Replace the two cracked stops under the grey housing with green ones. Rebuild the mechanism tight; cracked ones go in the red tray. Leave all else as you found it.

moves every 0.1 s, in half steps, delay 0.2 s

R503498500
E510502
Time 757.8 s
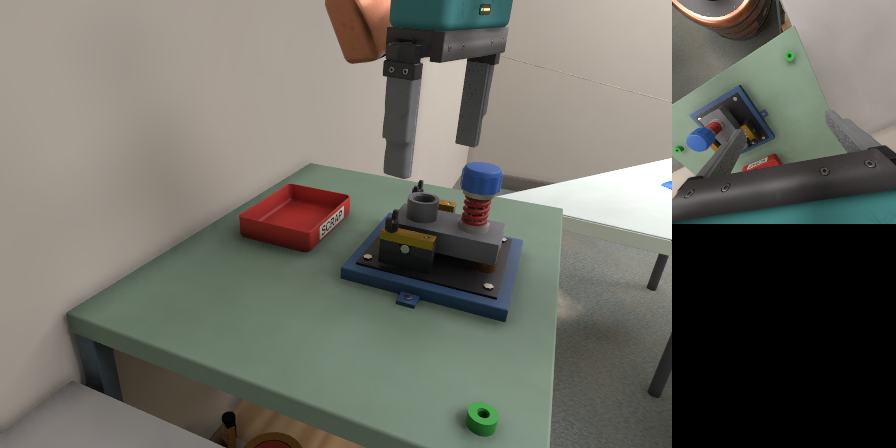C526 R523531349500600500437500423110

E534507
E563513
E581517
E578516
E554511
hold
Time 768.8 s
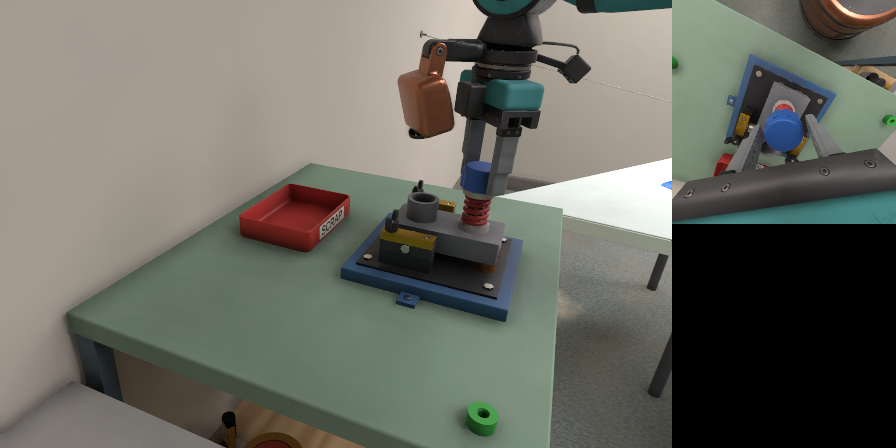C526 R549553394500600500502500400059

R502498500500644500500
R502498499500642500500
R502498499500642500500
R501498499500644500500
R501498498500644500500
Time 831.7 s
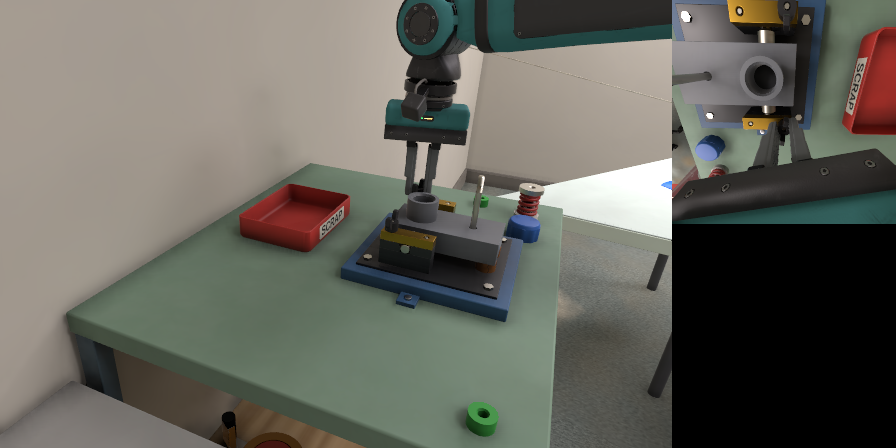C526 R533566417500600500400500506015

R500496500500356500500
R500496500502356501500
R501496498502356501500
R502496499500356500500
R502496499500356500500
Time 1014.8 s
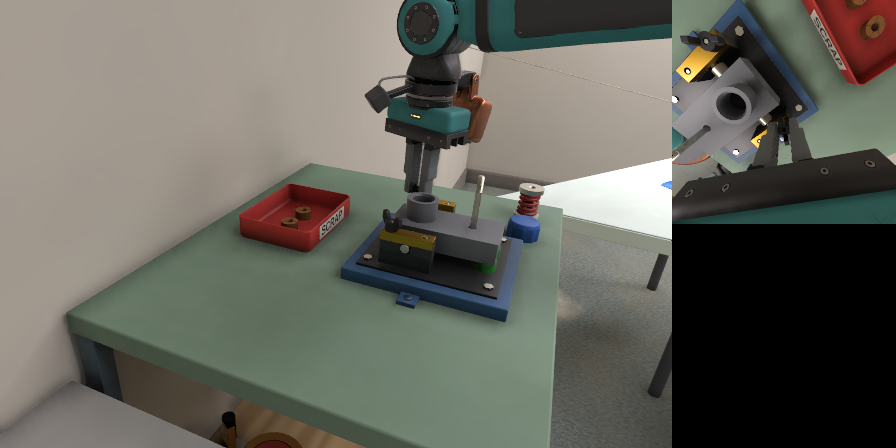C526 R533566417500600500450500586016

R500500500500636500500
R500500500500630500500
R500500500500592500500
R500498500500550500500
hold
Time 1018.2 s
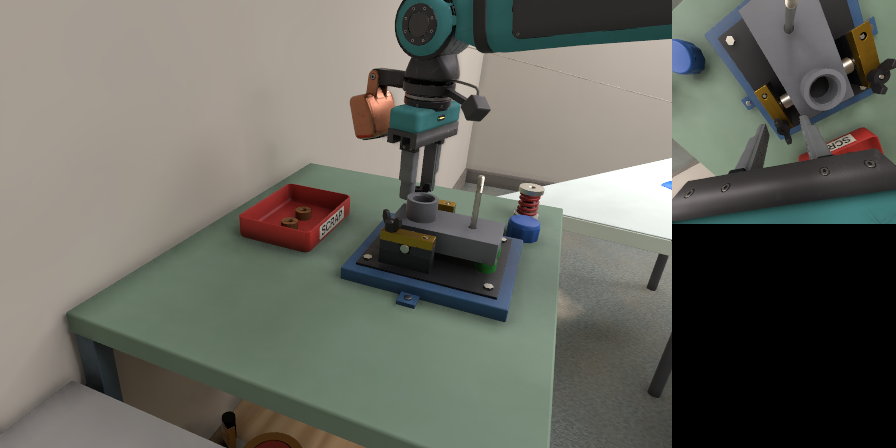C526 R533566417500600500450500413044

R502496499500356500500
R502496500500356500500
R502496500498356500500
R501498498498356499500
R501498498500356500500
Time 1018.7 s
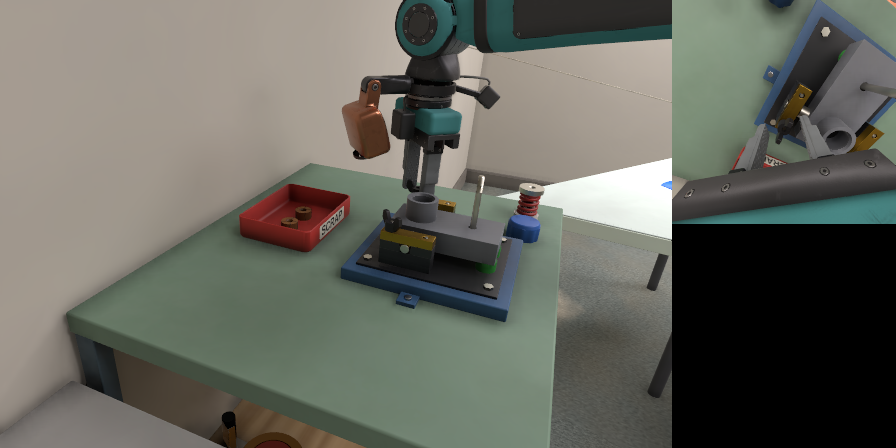C526 R533566417500600500550500414044

R501498499500356500500
R502496499500356500500
R502498499500356500500
R500498500500358500500
R502498500500360500500
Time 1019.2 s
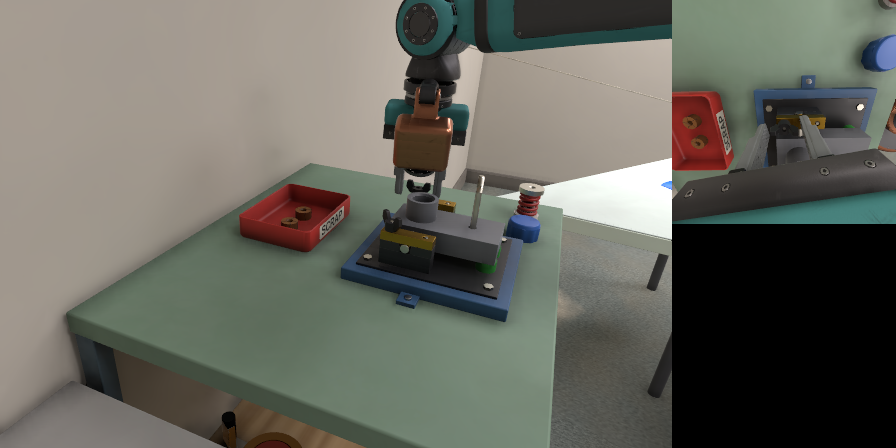C526 R533566417500600500600500501044

R500498500500394500500
R501498498500440500500
R501498498500478500500
R501496498500496500463
hold
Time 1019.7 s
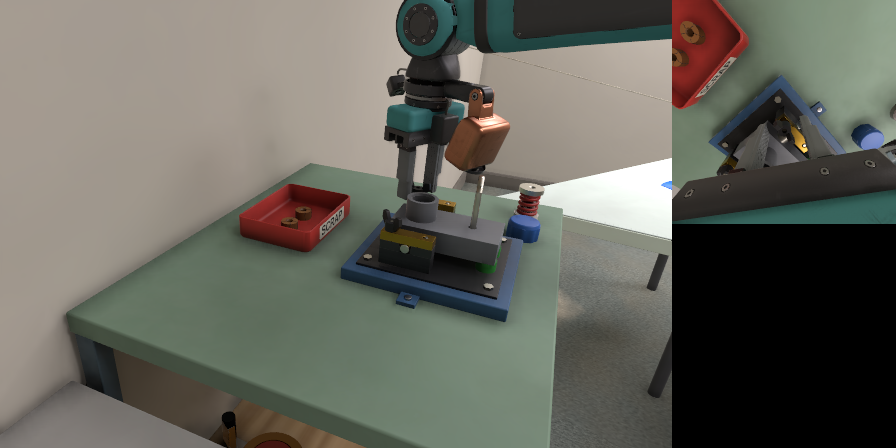C526 R533566417500600500578500563044

hold
hold
R501498498
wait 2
R501498498500546500500
R501498498500594500500
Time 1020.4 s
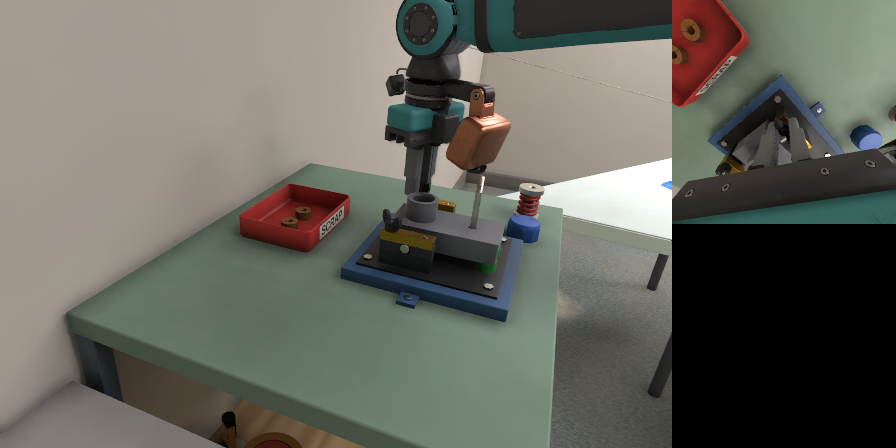C526 R533566417500600500577500563015

R501498498500632500500
R501498498500642500500
R501498498500642500500
R500498498500644500500
R500498498500644500500
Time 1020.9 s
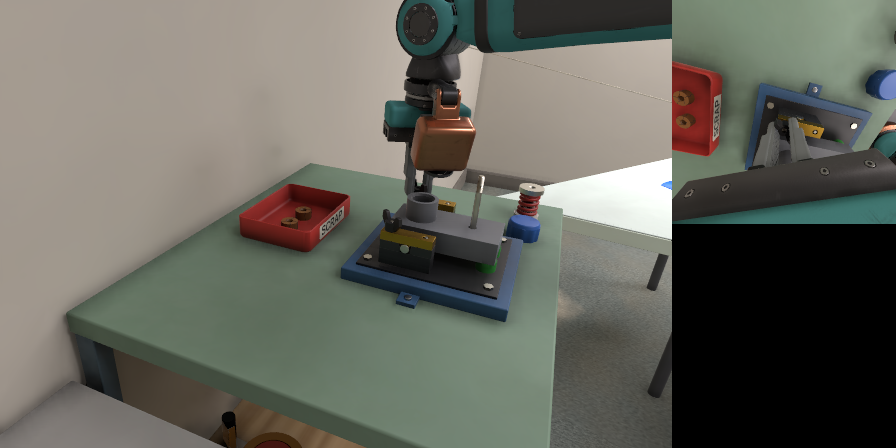C526 R534566418500600500600500496015

R499498498500644500500
R499498498500644500500
R499498499500644500500
R498498499500644500500
R498498499502644501500
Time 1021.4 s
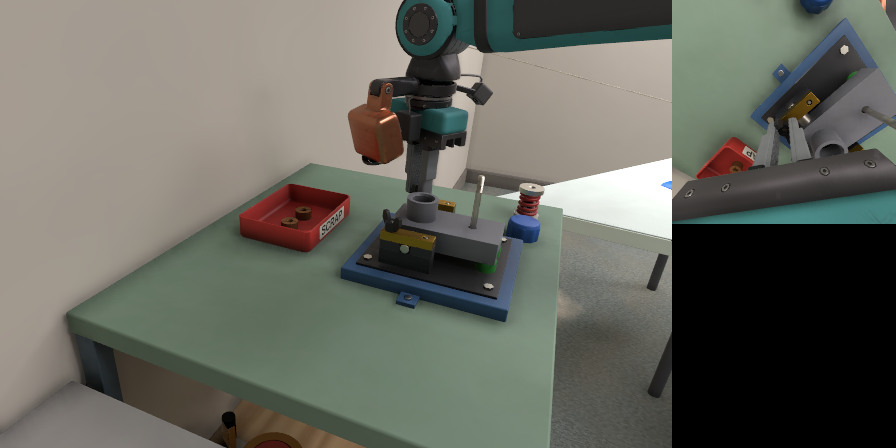C526 R534566417501600500547500412015

R498498500502644502500
R498498500502644502500
R498498499502644501500
R497498499503644501500
R497498500501644502500
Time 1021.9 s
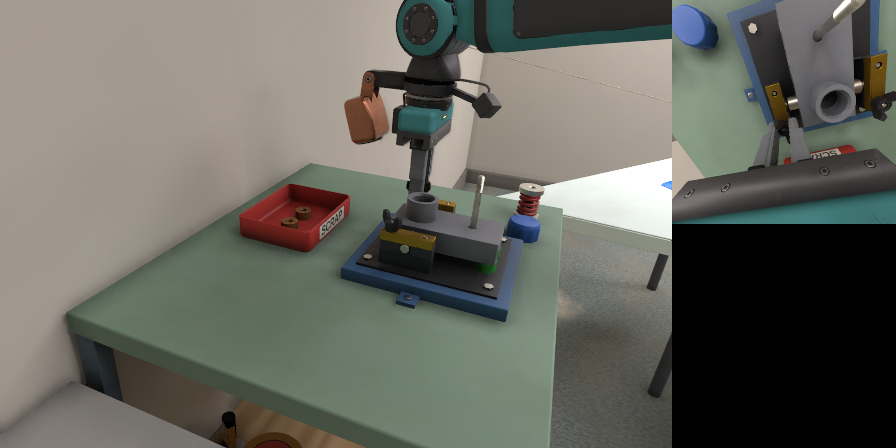C526 R534566417500600499447500415015

R497498500502644501500
R499498502502644501500
R499498502502644501500
R500498502500644500500
R500498500500644500500
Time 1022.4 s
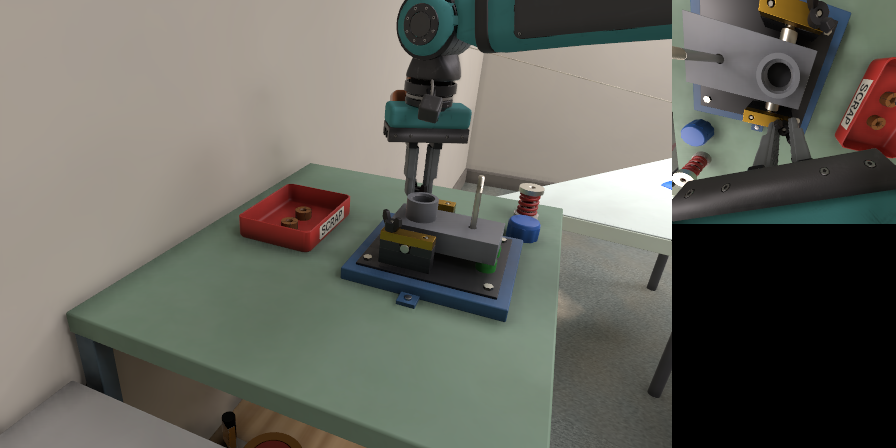C526 R533566417500600499401500514015

R500498500502644499500
R500498500502644499500
R500498500500644500500
R500498500500644500500
R502498501500644500500
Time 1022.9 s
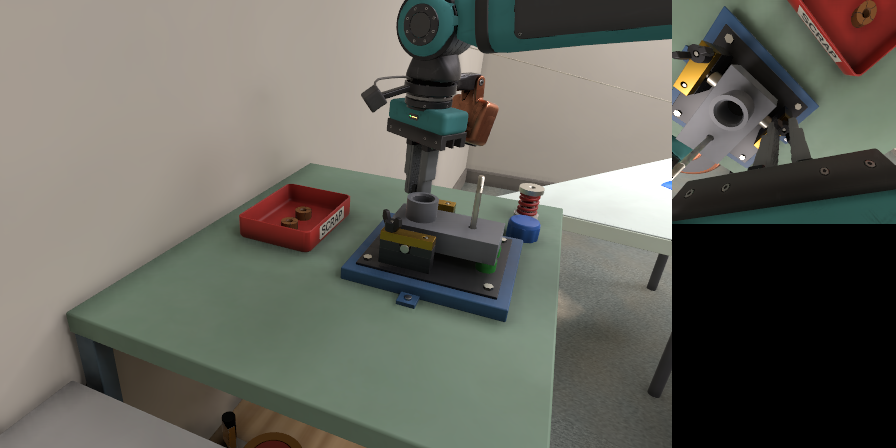C526 R533566417500600500453500588015

R502498500500636500500
R502498500500598500500
hold
hold
hold
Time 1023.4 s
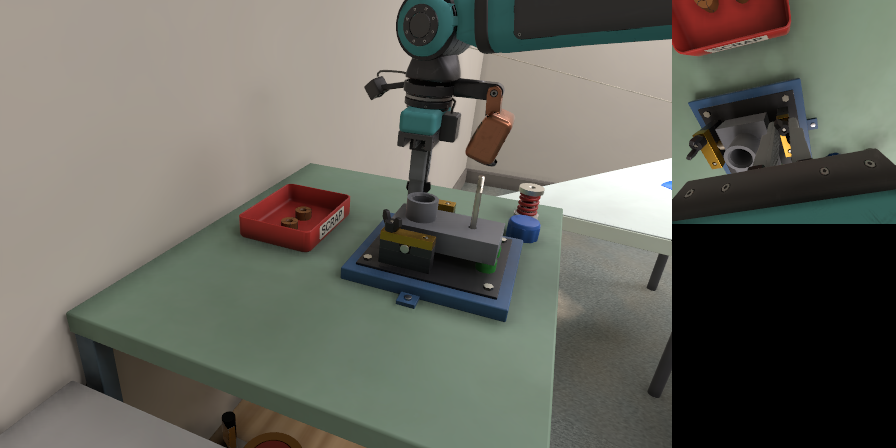C526 R533566417500600501542500591015

hold
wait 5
R502498499500500500529
hold
hold
R502498499
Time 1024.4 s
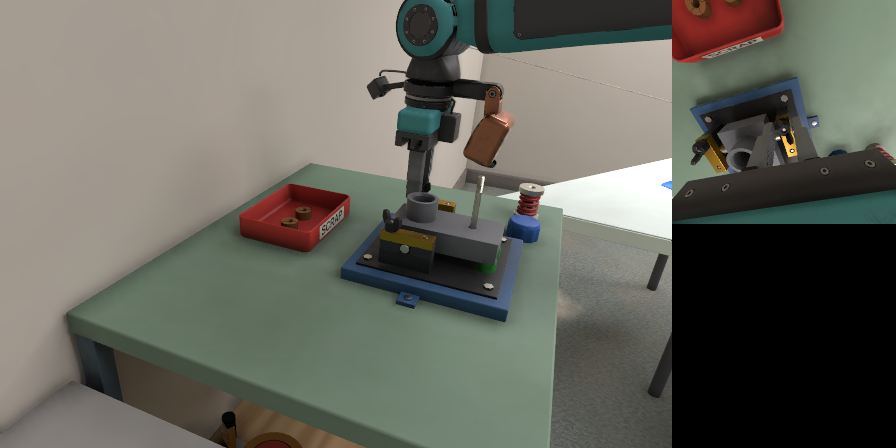C526 R533566417500600501545500589035

R502498499500476500500
R502498499500430500500
R502498499500388500500
R502498499500364500500
R502498500500358500500
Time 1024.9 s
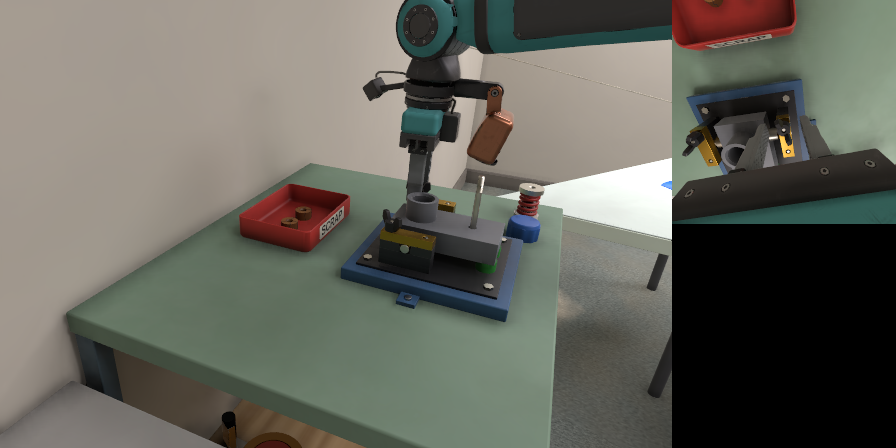C526 R533566418500600500516500599044

R502498498500356500500
R501496498500356500500
R501496498500356500500
R501496498500356500500
R502498499500356500500
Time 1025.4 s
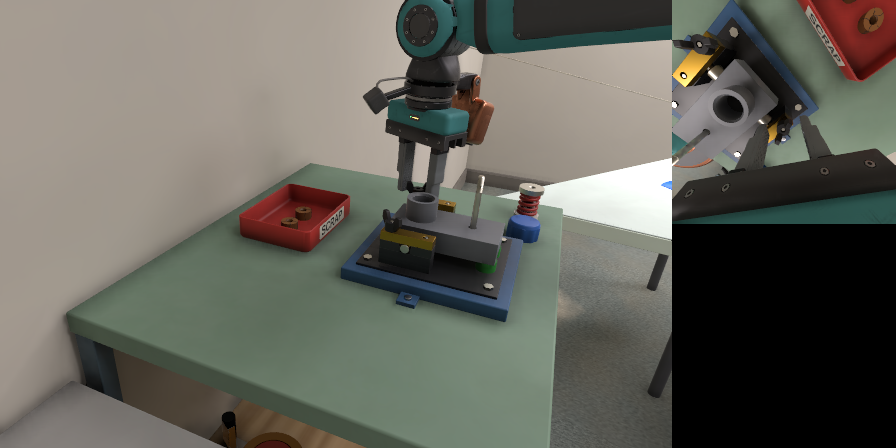C526 R533566418500600500423500563044

R502498499501356502500
R502498499501356502500
R502498498500358502500
R502498498500358500500
R503498499500356500500
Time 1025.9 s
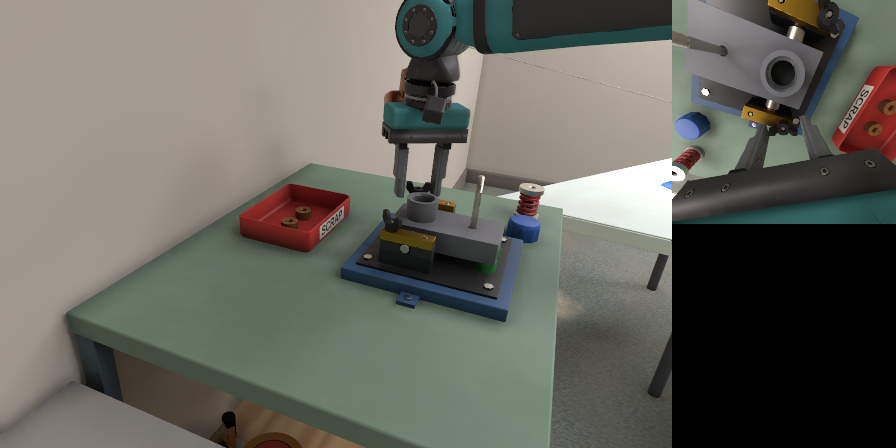C526 R533566418500600500403500475044

R503496499500356500500
R501496499500356500500
R502496499500356500500
R502498499500356500500
R502498500500356502500
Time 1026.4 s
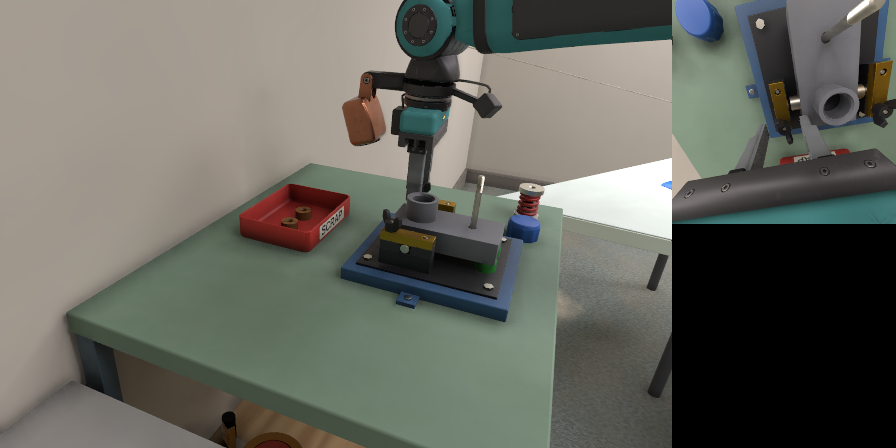C526 R533566417501600500484500401044

R502498500500356502500
R501498498500356500500
R501498498500356500500
R501498498498358499500
R502498499499358498500
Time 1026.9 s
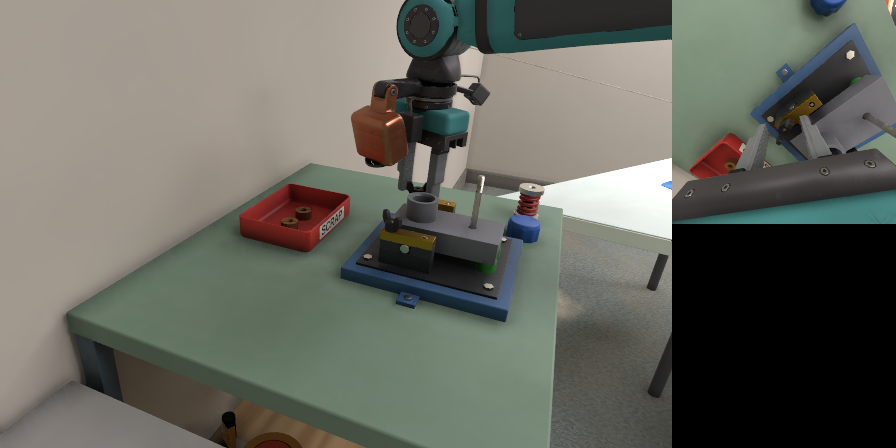C526 R533566417500600501577500437044

R502498499500356500500
R500498500500356500500
R502496500500356500500
R502496500500382500500
R501498498500426500500
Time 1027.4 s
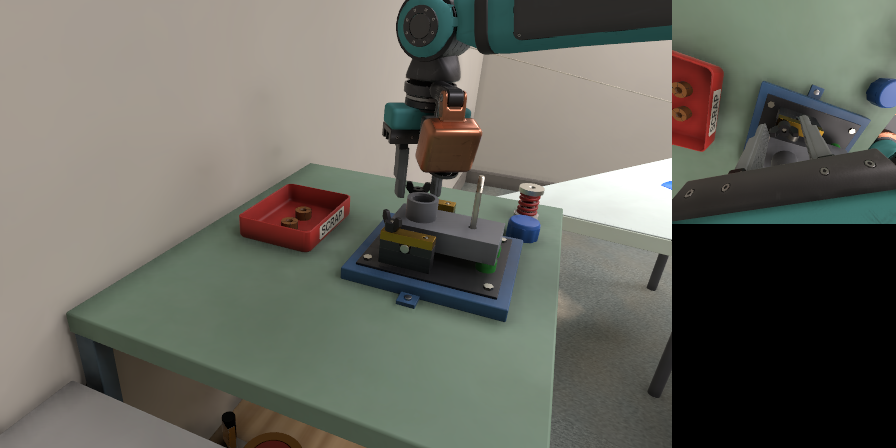C526 R533566417500600500597500525044

hold
R501498498
R501498498500500500463
hold
hold
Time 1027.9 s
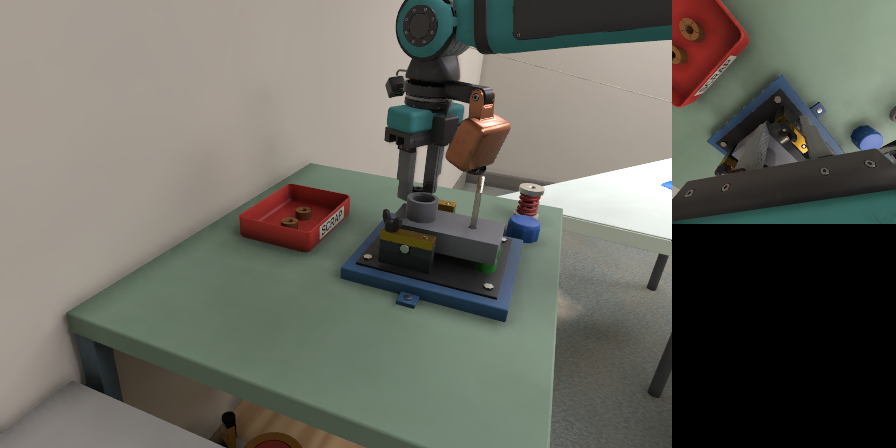C526 R533566418500600500577500563041

hold
hold
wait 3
R503496500500546500500
R503496500500592500500
R503496500500632500500
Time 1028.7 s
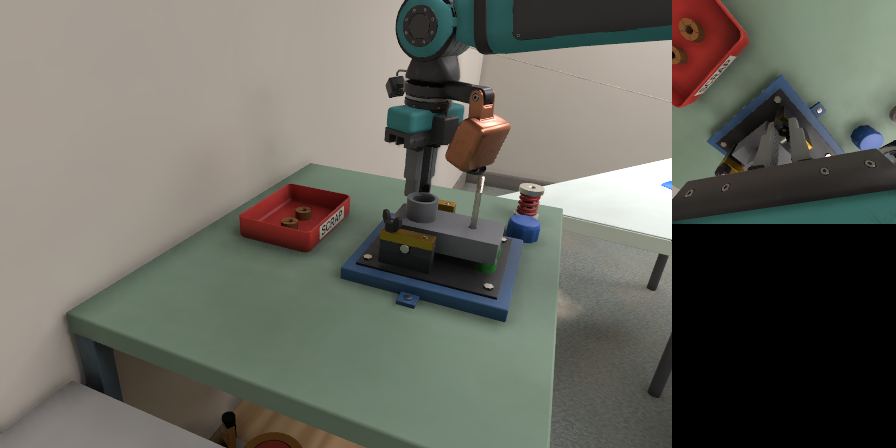C526 R533567417500600500578500563015

R501496498500642500500
R501496498500644500500
R500496498500644500500
R500496498500644500500
R500496500500644500500
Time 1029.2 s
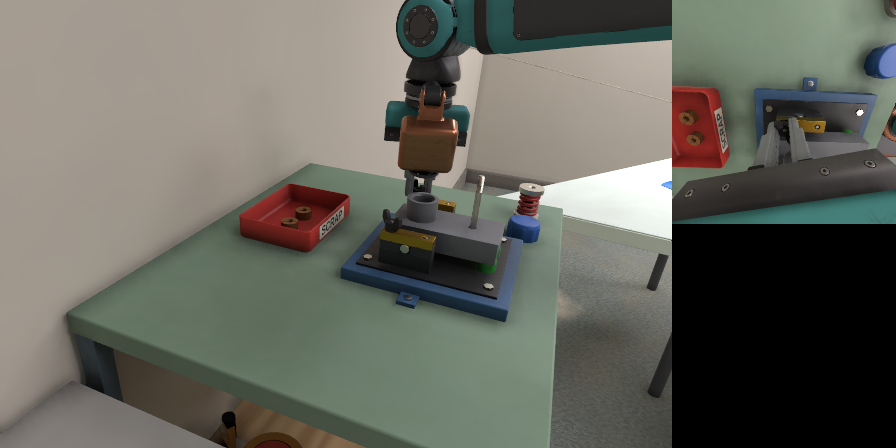C526 R534567418500600500594500466015

R500496500500644500500
R500496500500644500500
R500496500500644500500
R500496500500644500500
R500496500500644500500
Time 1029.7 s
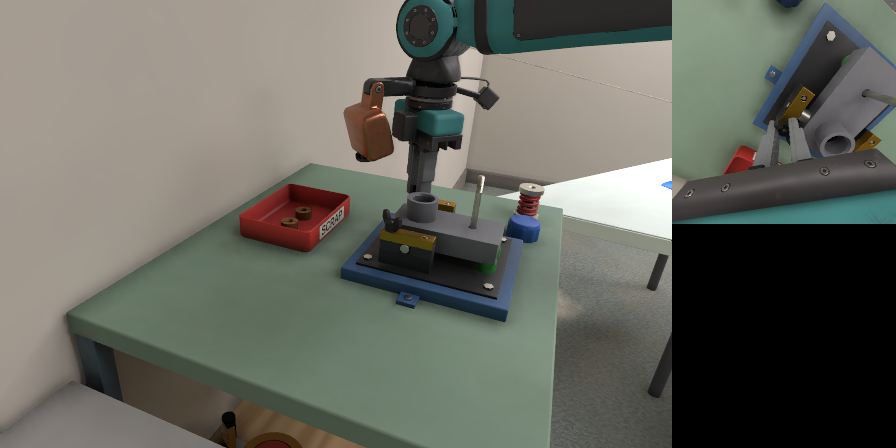C526 R534567417500600500517500401015

R500496500500644500500
R498496500502644500500
R498496501502644499500
R498496501502644499500
R499496502500644500500
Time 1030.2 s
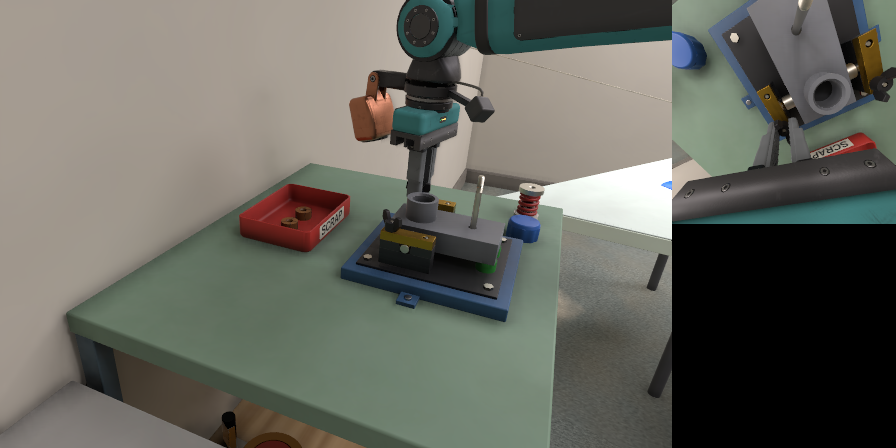C526 R534567417500600499430500428015

R499496502500644500500
R499496502500644500500
R500496502502644500500
R500496502502642500500
R501496502500642500500
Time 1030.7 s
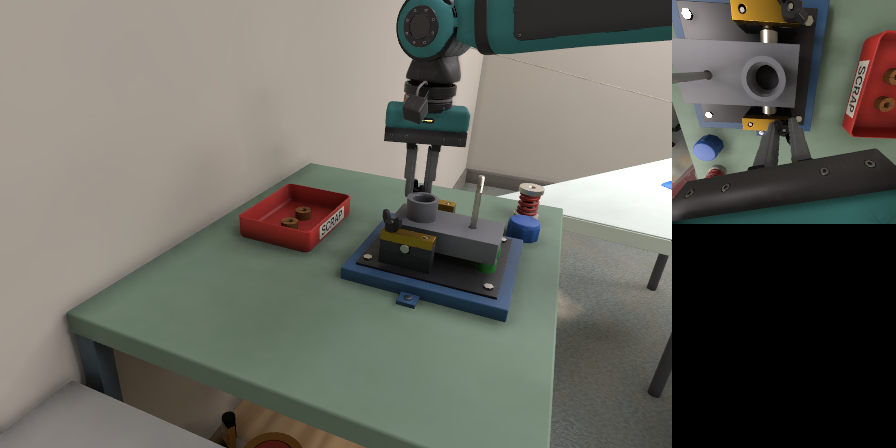C526 R533567417500600499403500524015

R501496502500644500500
R501496501500644500500
R502496501500644500500
R502496501500644500500
R502496500500636500500
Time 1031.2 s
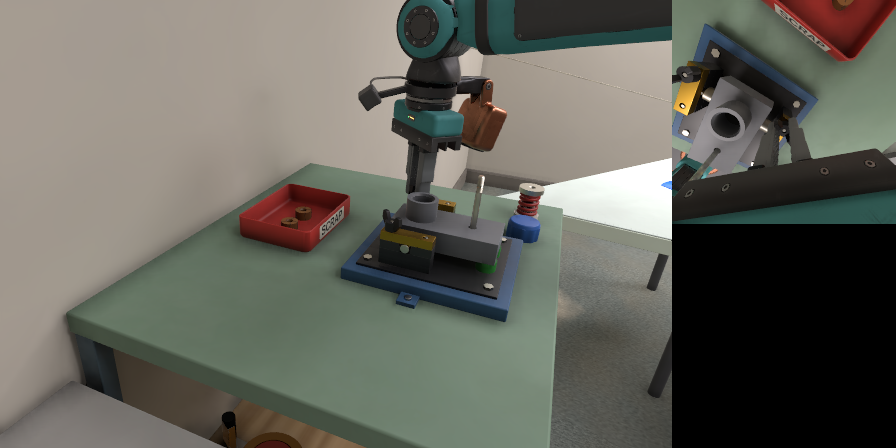C526 R533567417499600500472500596015

R502496500500598500500
hold
hold
R503496501500504500500
hold
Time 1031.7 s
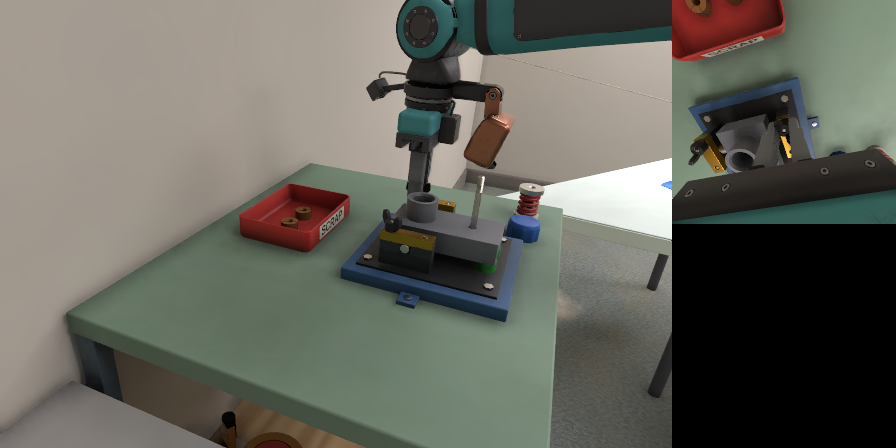C526 R533567417500600501544500590015

hold
hold
R502496499500500500529
hold
hold
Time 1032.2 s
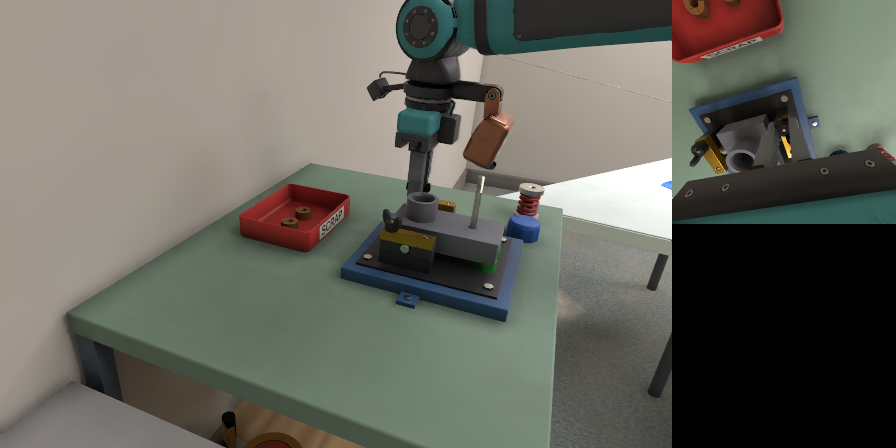C526 R533567417500600501545500589016

hold
R502498499500474500500
R502498499500430500500
R502498499500388500500
R502498499500364500500
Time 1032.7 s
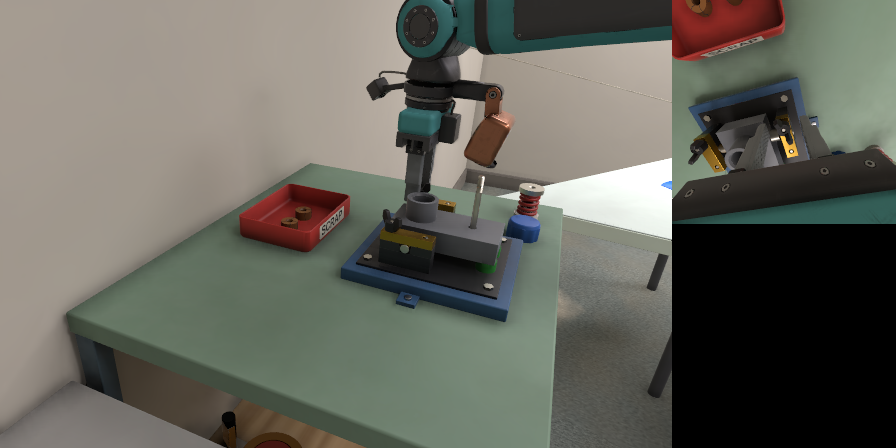C526 R533567418500600501539500592044

R502498498500358500500
R502498498500356500500
R501498498500356500500
R501498498500356500500
R501498498500356500500
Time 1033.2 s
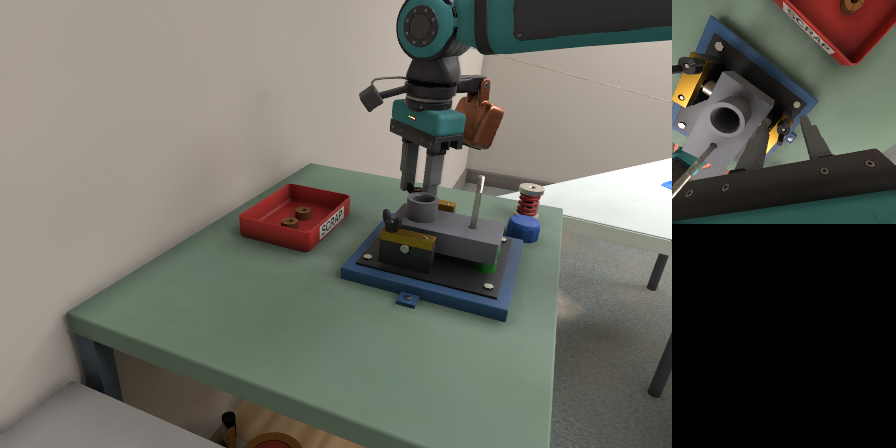C526 R533567417500600500446500584044

R502496499501356502500
R502496499501356502500
R502496499501356502500
R502498500500356500500
R502498500500356500500
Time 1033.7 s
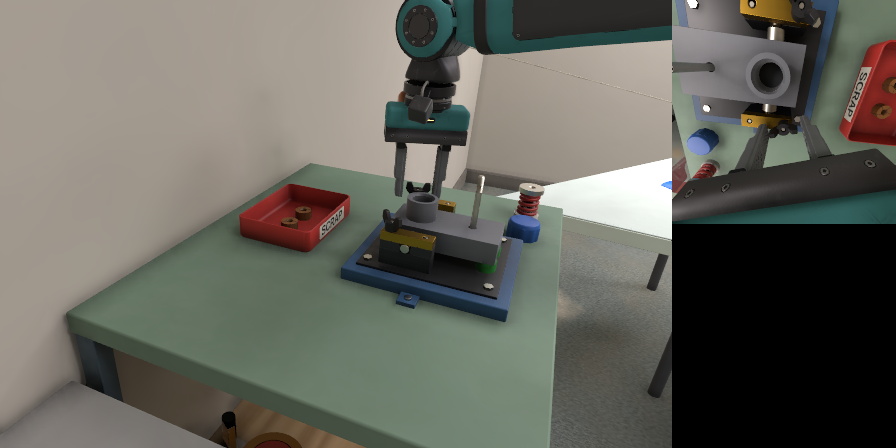C526 R533567417500600500400500495044

R503498499500356500500
R501496498500358500500
R501496499500358500500
R502498499501356502500
R502498499501356502500
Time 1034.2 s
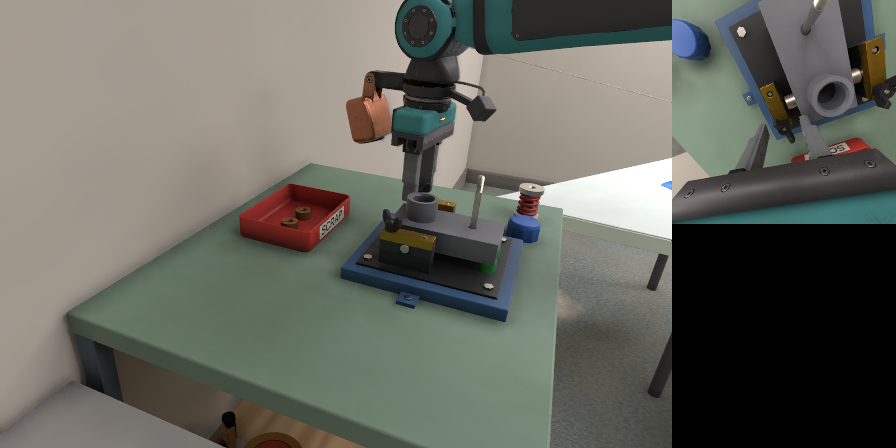C526 R533567417501600500463500407044

R502498500500356500500
R502498498500356500500
R501498498498356499500
R501498498498356499500
R501496498500356500500
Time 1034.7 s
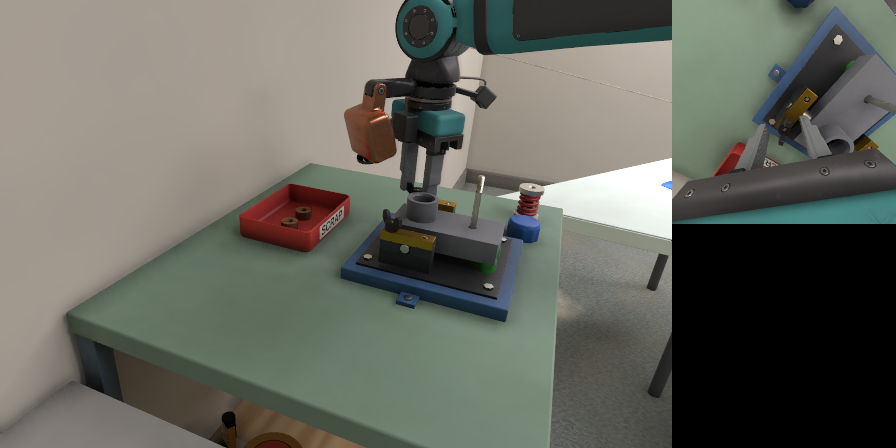C526 R533567417500600500562500422044

R502498499500356500500
R502496499500356500500
R502498499500358500500
R500498500500358500500
R502498500500382500500
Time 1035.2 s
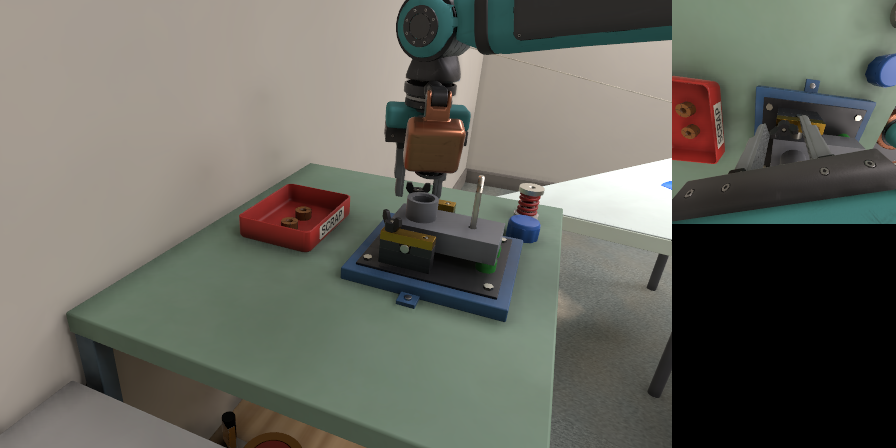C526 R533567417500600500599500515044

R503498499500426500500
R501498498500468500500
hold
R501496498500500500463
hold
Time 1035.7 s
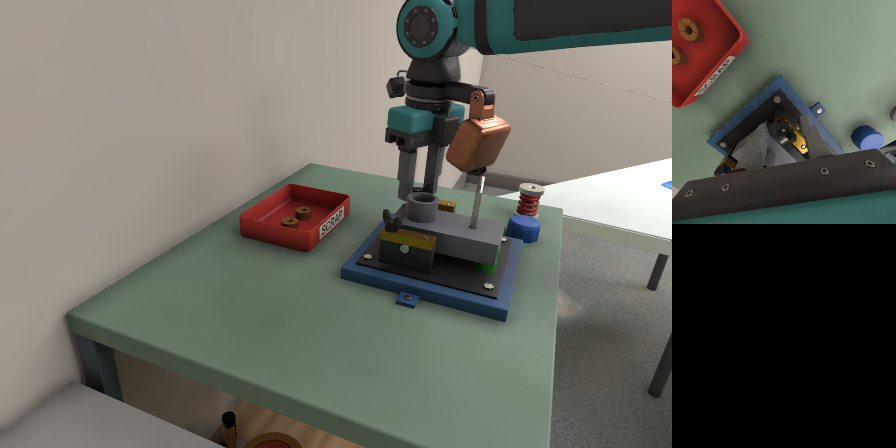C526 R533567417500600500577500563044

hold
hold
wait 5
R501498498501546498500
R501498498501592498500
R501498498500630500500
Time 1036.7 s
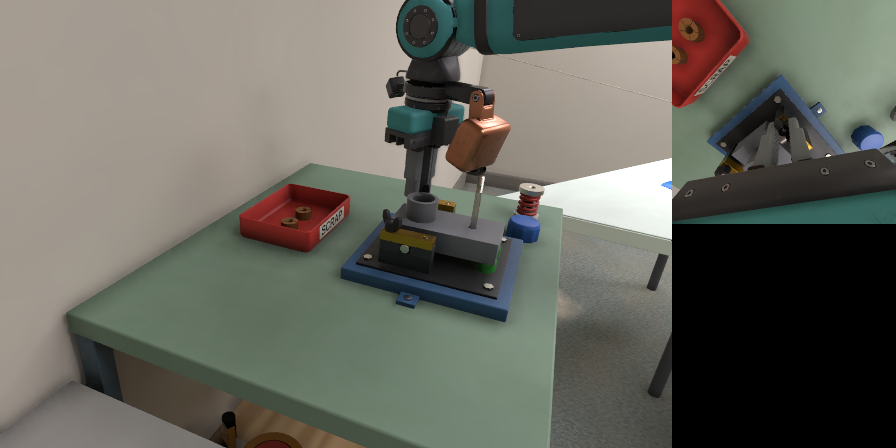C526 R533567417500600500578500563015

R503498499500642500500
R502498499500644500500
R502498500500644500500
R500498500500644500500
R500498500500644500500
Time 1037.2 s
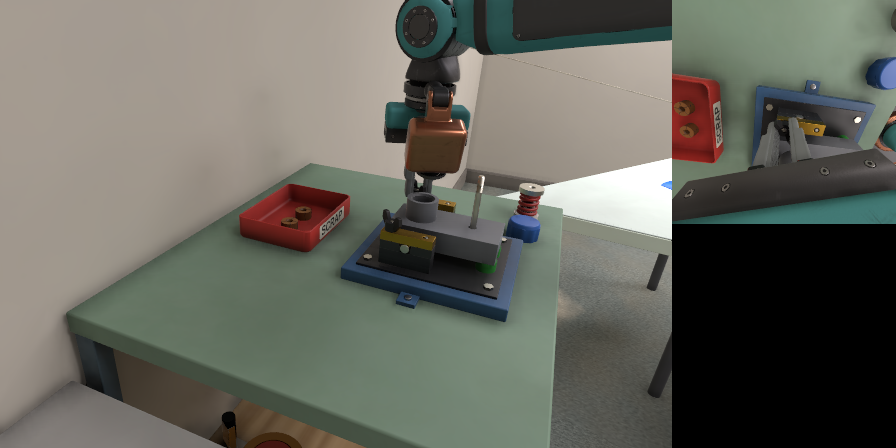C526 R534567417500600500597500476015

R500498500500644500500
R500498500500644500500
R500498500500644500500
R500498500500644500500
R500498500500644500500
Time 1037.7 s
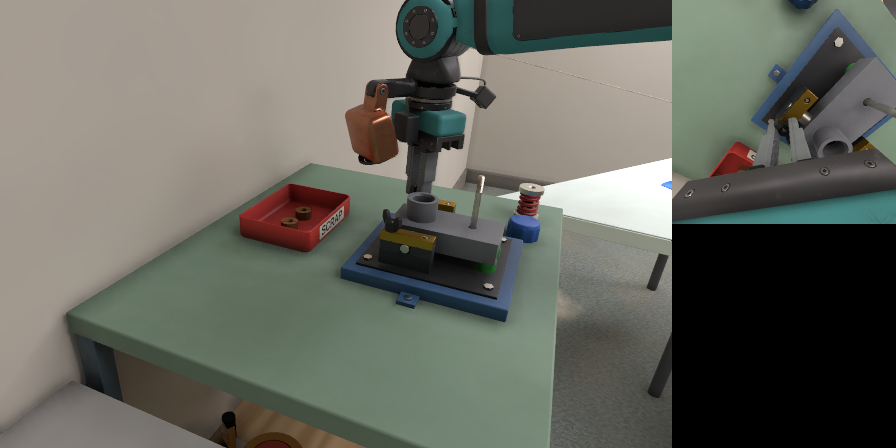C526 R534567417500600500538500407015

R500498500502644500500
R500498500502644500500
R500498500502644499500
R500498500500644500500
R499498502500644500500
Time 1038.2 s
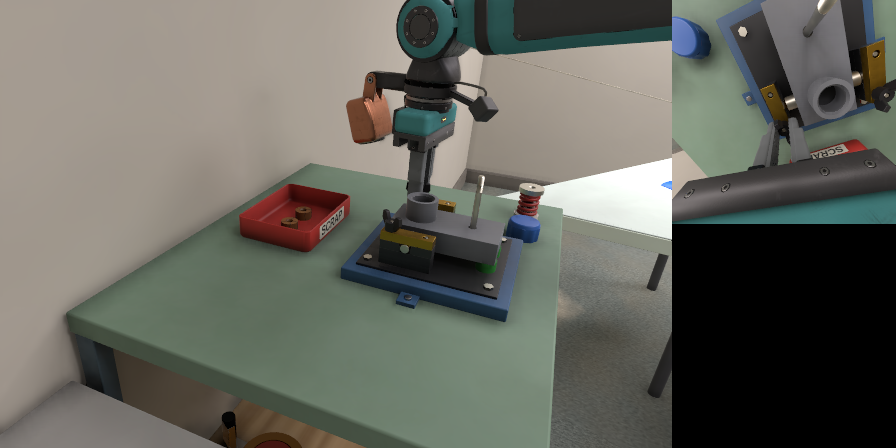C526 R534567417500600499431500428015

R499498502500644500500
R499498502500644500500
R500498502500644500500
R500498502500644500500
R501498502500644500500
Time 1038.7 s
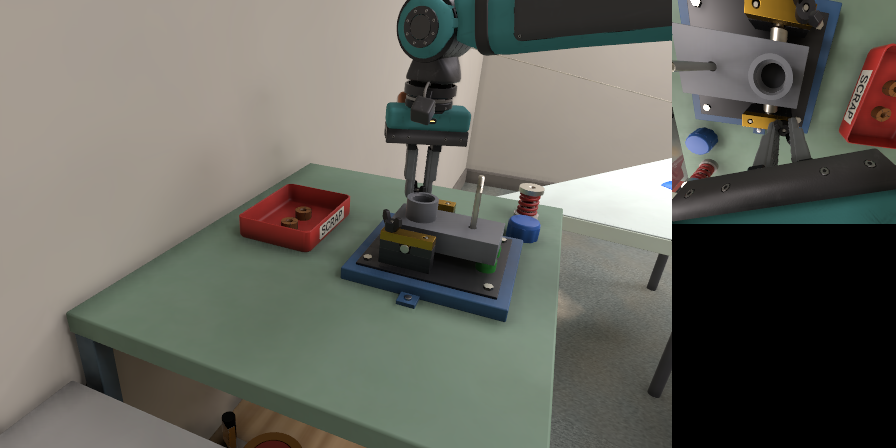C526 R533567417500600500403500524015

R501498502500644500500
R501498501500644500500
R502498501500644500500
R502498501500644500500
R502498500500636500500
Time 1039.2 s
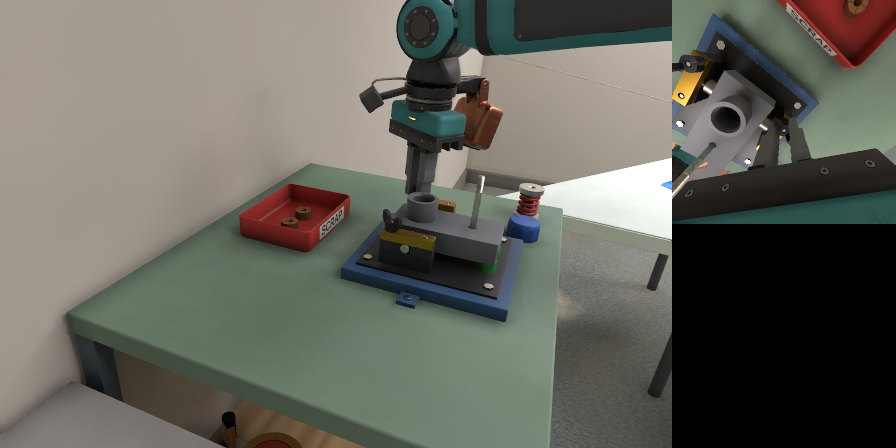C526 R533567417500600500472500596015

R502498500500596500500
R502498500500552500500
hold
hold
hold
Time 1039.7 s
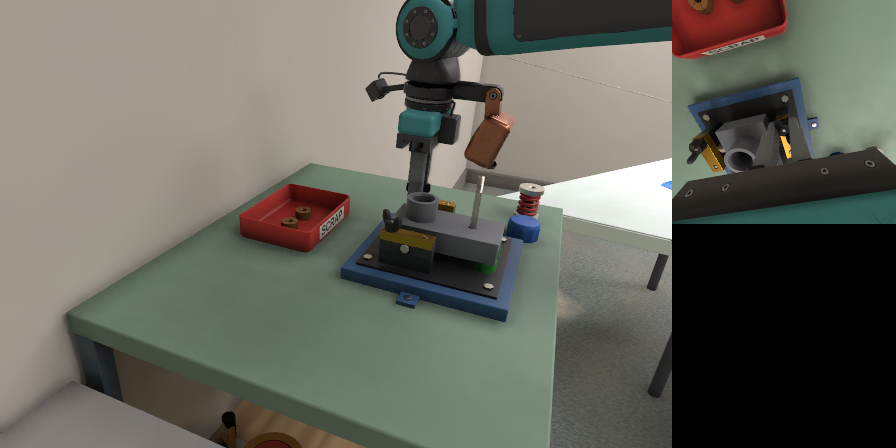C526 R533567417500600501543500590015

R503498501500500500529
hold
hold
hold
R501496497500492500500
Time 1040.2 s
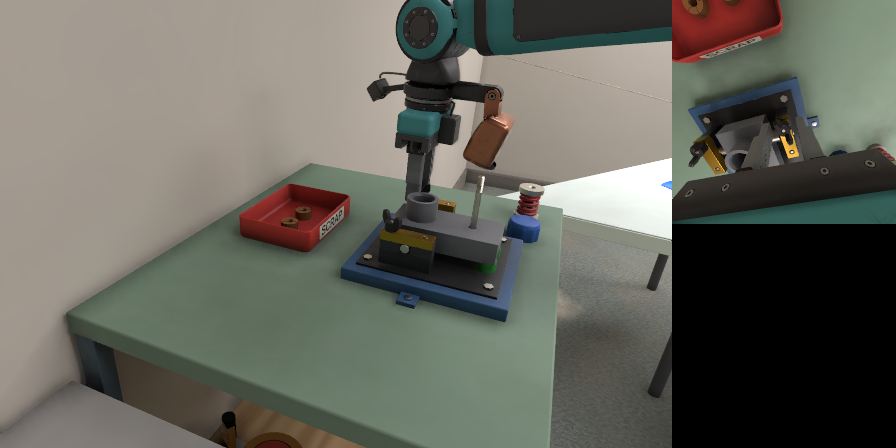C526 R533567418500600501545500589044

R501496497500456500500
R501496497500414500500
R502498499500382500500
R502498499500368500500
R502498500500366500500
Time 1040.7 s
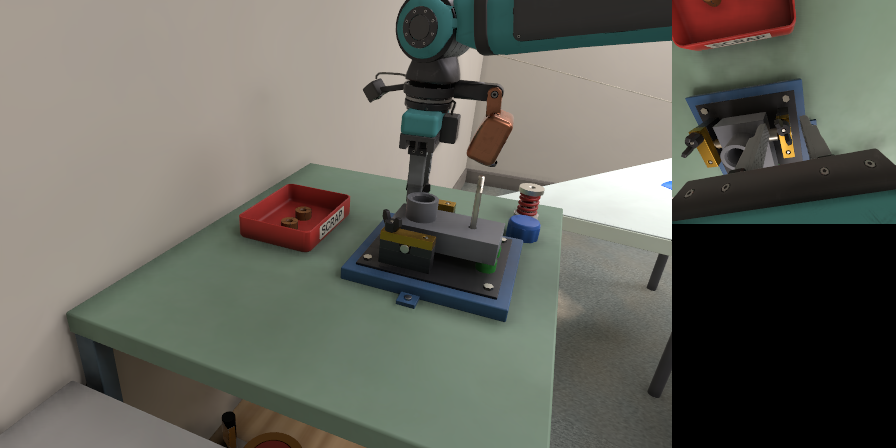C526 R533567417500600500526500596044

R500498498500364500500
R501498498500366500500
R501498498500366500500
R501496498500366500500
R502496499500364500500
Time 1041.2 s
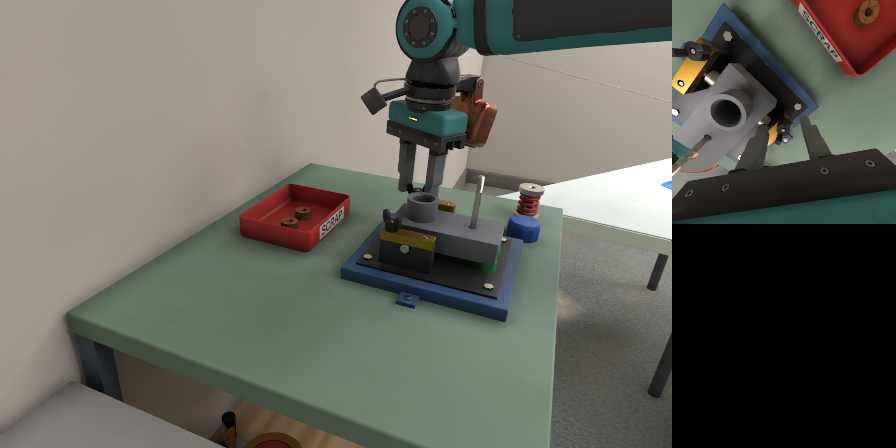C526 R533567417500600500435500576044

R502496499501364502500
R502498499501366502500
R502498500500366502500
R502498498500366500500
R503498499500364500500
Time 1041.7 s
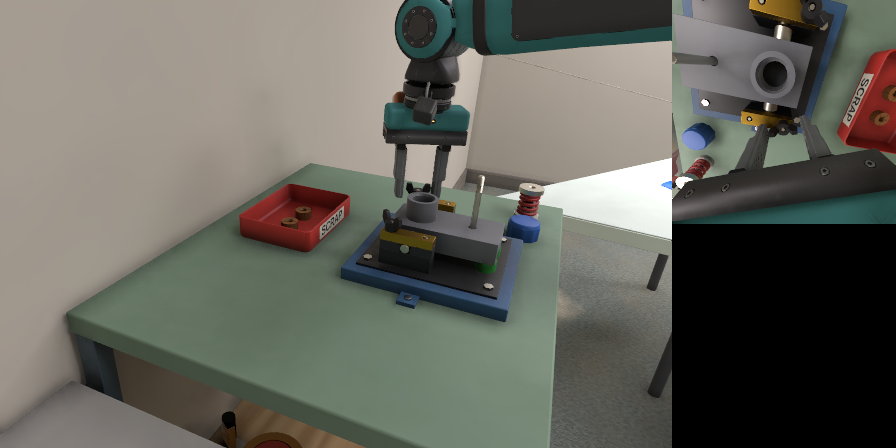C526 R533567418500600500401500489044

R501498498500372500500
R501496498500408500500
hold
hold
R502498499500498500463
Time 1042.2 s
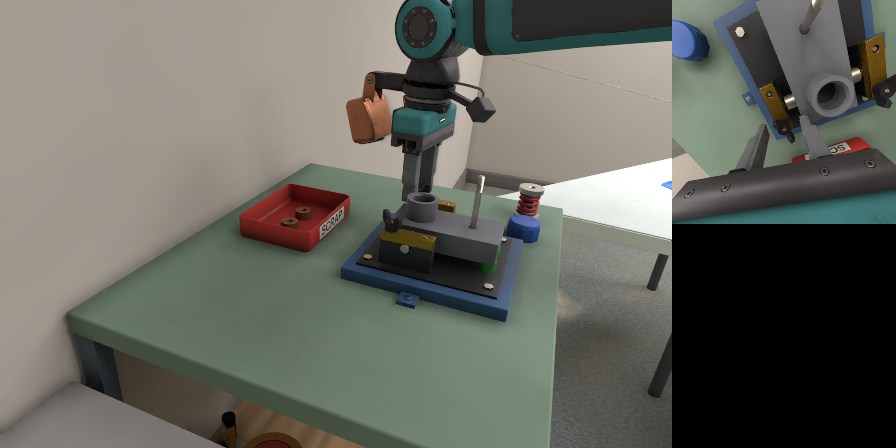C526 R533567417500600500453500412044

hold
hold
hold
hold
hold
